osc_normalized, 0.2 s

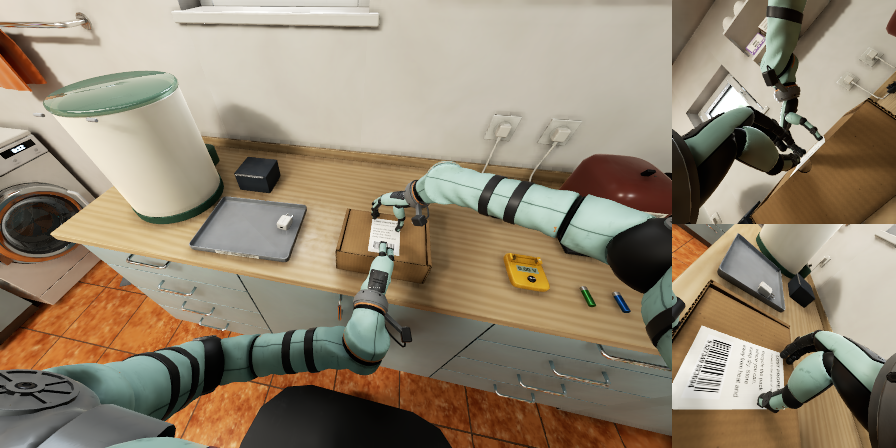R 569 -8 95, 1 2 -100, 48 88 3, 57, tips 14 5 104, 18 74 105, 4 74 105. L 443 -11 108, 84 -1 -54, -54 5 -84, 13, tips 12 -26 104, 18 -52 105, 3 -52 105. Base. Head 13 43. Camera 105 18 569, 66 16 -73, 22 -97 -2

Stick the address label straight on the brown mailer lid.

[-0.024, -0.002, 0.079, 0.000, 0.000, 0.000, -0.39, -0.006, -0.012, -0.001, 0.000, 0.007, -0.002, -0.001, 0.016, -0.008, 0.049, 0.154, 0.052, 0.001, 0.058, -0.028, 0.20, 0.003, 0.081, 0.000, 0.000, -0.069, 0.000, 0.000, -0.068, 0.000, 0.000, 0.000, 0.000, 0.000, 0.000]
